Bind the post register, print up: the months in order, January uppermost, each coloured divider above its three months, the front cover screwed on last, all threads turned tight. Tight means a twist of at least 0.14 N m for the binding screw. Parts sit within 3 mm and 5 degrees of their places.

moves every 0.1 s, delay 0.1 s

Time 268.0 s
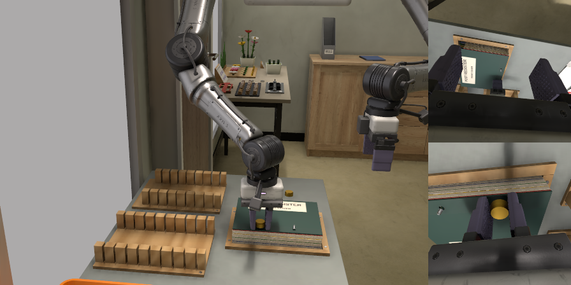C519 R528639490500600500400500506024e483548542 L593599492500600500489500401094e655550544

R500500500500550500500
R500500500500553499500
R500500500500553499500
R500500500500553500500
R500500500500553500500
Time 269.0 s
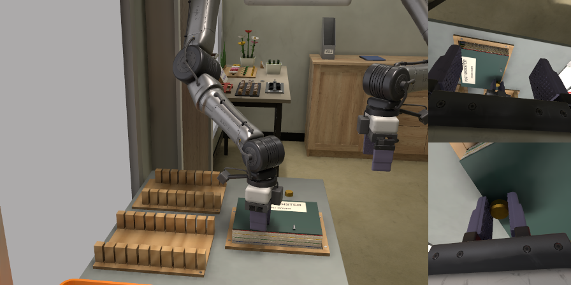C519 R528639490500600500542500591024e488556551 L593599492500600500489500401094e655550544

R501500500500553500500
R500500500500553500500
R500500500500553500500
R500500500500553500500
R500500500500553500500
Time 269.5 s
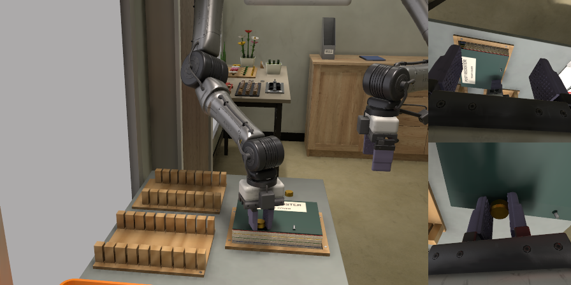C519 R528639490500600500599500513024e493559556 L593599492500600500489500401094e655550544

R500500500500553500500
R500500500500553500500
R500500500500553500500
R500500500500553500500e512503506
R500500500500553500500
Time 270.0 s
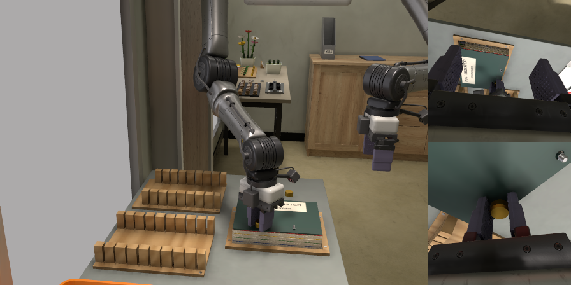C519 R528640490500600500565500424024e501562561 L593599492500600500489500401094e655550544

R500500500500553500500
R500500500500553500500
R500500500500553500500
R500500500500553500500
R500500500500553500500e514499503
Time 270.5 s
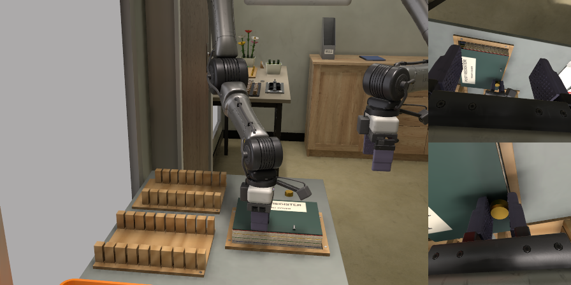C519 R528640490500600500470500405024e509563564 L593599492500600500489500401094e655550544

R500500500500552500500
R500500500500535500500
R500500500500514500500
hold
hold
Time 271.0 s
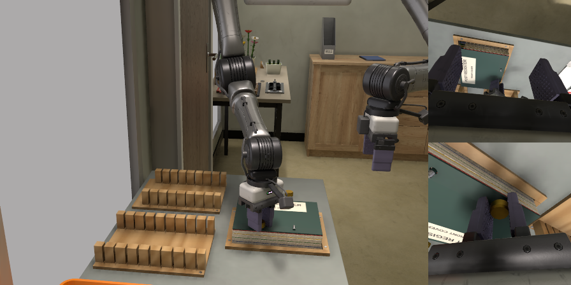C519 R528640490500600500420500440024e515563565 L593599492500600500488500401094e655550544

R500500500500499500510
R500500500500500500509
R500500500500500500500
hold
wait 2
R500500500500492500500
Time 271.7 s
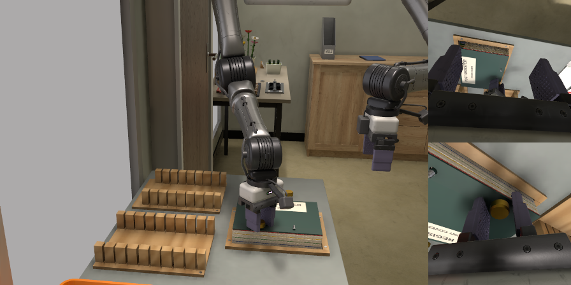C519 R528640490500600500420500439033e515563565 L592599492500600500488500401094e655550544

R500500500500471500500
R500500500500454500500
R500500500500448500500
R500500500500447500500e481500495
R500500500500447500500
